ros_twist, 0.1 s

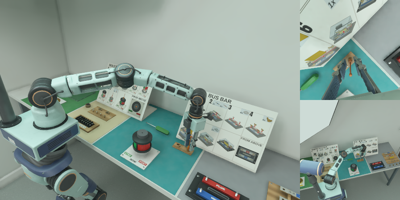R 382 -581 45, 0 0 -100, -56 -83 0, 30. Base. Camera -367 -749 712, 76 42 -49, 51 -86 4

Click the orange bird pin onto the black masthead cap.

twist: {linear: {x: -0.002, y: -0.001, z: 0.005}, angular: {x: -0.04, y: 0.07, z: 0.00}}
gripper: {position: 0.007}
cmd_vel: {linear: {x: 0.000, y: 0.000}, angular: {z: 0.00}}
